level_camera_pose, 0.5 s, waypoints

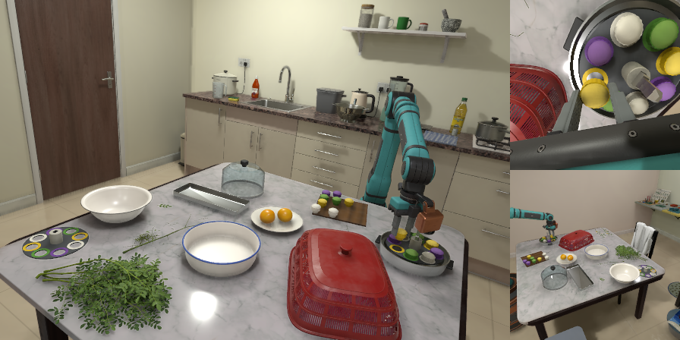R 545 545 999, 0 100 0, 99 0 16, 39. Base. Camera 654, 3 34 94, 100 -9 0
R636636500500600500599500516039 B500500500

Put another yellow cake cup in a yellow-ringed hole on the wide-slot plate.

R636638499500600500599500516038
